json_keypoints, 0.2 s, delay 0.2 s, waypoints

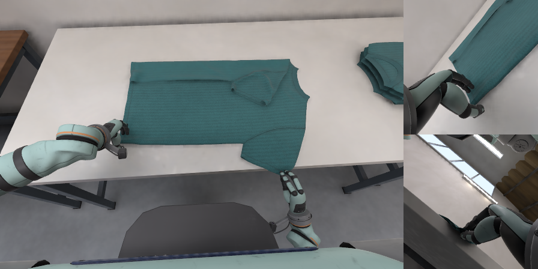R 269 -263 801, 98 18 -7, 7 1 100, 0, tips 14 29 105, 18 40 105, 3 38 105. L 394 225 830, -1 0 -100, -100 8 1, 39, tips 13 -14 104, 17 -66 105, 3 -66 105. Base. Head -3 56. Camera 113 -3 1372, 47 -3 -88, -5 -100 1
{"right": {"points": [151.4, -285.5, 809.6, 268.3, -263.5, 791.1, 269.7, -263.3, 811.0], "thumb": [13.5, 29.0, 105.4], "index": [17.8, 39.7, 104.7], "middle": [2.9, 37.8, 104.6]}, "left": {"points": [394.1, 224.7, 950.3, 363.9, 227.1, 830.5, 423.2, 222.4, 830.2], "thumb": [12.8, -13.7, 103.9], "index": [17.5, -65.7, 105.1], "middle": [3.2, -65.7, 105.0]}, "base": [0.0, 0.0, 0.000], "head": [-0.051, 0.978]}

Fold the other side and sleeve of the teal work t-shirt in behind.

{"right": {"points": [151.4, -285.8, 810.1, 268.2, -263.5, 791.1, 269.7, -263.3, 811.0], "thumb": [16.6, 61.5, 89.2], "index": [14.9, 20.1, 94.3], "middle": [4.7, 29.3, 99.3]}, "left": {"points": [394.0, 224.5, 950.3, 363.8, 227.4, 830.5, 423.3, 222.1, 830.2], "thumb": [12.8, -13.4, 104.3], "index": [17.4, -65.2, 105.1], "middle": [3.3, -65.3, 105.0]}, "base": [0.6, 0.0, 0.000]}
